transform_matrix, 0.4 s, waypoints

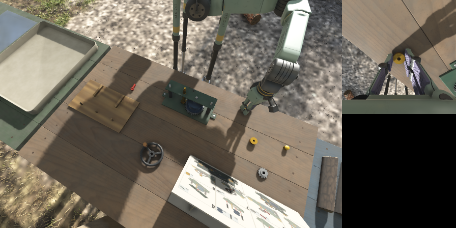R 581 339 843, 0 0 -100, 60 -80 0, 28. Base. Camera 989 116 1496, -39 -14 -91, -29 96 -2
matrix: 0.802 0.598 0.004 0.581 0.598 -0.802 0.001 0.339 0.003 0.002 -1.000 0.843; gripper: 0.028
base: 0.000 0.000 0.000

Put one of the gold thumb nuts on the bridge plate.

matrix: 0.802 0.598 0.004 0.581 0.598 -0.802 0.000 0.339 0.003 0.002 -1.000 0.847; gripper: 0.000
